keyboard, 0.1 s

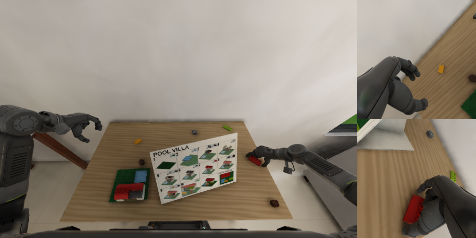R 472 711 312, 0 100 0, -77 0 63, 55, tips 15 -1 125, 15 94 125, 6 44 74, -10 40 66, -22 39 59. L -370 417 302, 0 100 1, -26 1 -97, 50, tips 15 -14 125, 24 -79 125, 6 -79 125, -10 -40 66, -22 -39 59. Base. Head 0 47. Camera 730, 0 73 68, 100 0 0

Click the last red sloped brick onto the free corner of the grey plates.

R> x4 thumb 0 2 0 index 0 -4 1
